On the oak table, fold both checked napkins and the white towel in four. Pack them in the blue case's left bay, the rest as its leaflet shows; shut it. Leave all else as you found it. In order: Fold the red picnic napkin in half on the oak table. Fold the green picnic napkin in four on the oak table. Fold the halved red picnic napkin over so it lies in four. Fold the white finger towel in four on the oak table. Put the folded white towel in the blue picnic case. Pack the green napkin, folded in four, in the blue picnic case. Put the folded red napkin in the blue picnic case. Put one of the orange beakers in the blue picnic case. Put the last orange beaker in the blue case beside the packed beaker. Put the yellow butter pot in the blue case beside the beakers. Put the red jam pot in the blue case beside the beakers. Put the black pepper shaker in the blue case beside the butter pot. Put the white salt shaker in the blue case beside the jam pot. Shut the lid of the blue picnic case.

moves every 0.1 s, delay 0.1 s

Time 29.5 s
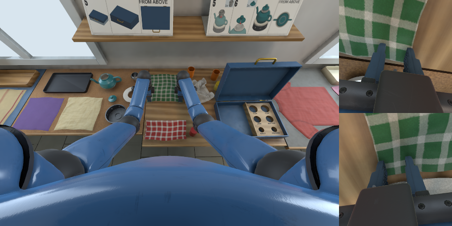C563 R524696381500600500501500600033e544632303 L467696381499600500500500400033e458634302 E500563

L500502500500500500496
L500502500500500500508
R500503500
R500503500500500500495 L500502500500500500497
L500503500
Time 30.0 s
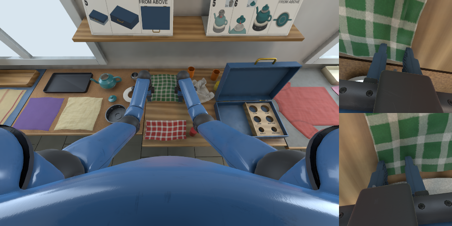C563 R524696381500600500500500600032e544632304 L467696381499600500500500400031e458634302 E500563

hold
hold
L500502500
hold
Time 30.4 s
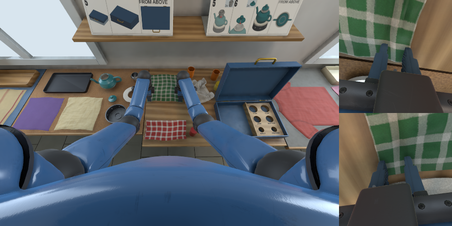C563 R524696381500600500500500600027e544632304 L467696381499600500500500400027e458634302 E500563

R500504500500500500496 L500502500500500500497
L500503500
R500503500500500500496 L500503500499500500495
hold
